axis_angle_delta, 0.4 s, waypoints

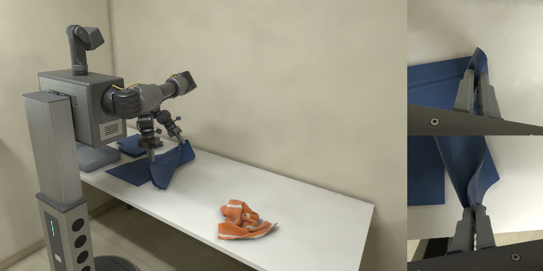R 312 -148 167, 1 -14 -99, 23 -96 14, 5. L 697 -60 120, 38 -44 -81, -41 -87 28, 6. Base. Camera -708 -1128 850, 78 51 -36, 55 -83 4

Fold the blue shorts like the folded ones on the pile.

right position: -0.3 -0.8 0.0; rotation: 0.01 -0.05 -1.00 1.4; gripper: 0.7
left position: -0.1 -1.8 0.0; rotation: -0.09 0.07 -0.99 1.6; gripper: 0.7
base: -0.1 0.0 0.7
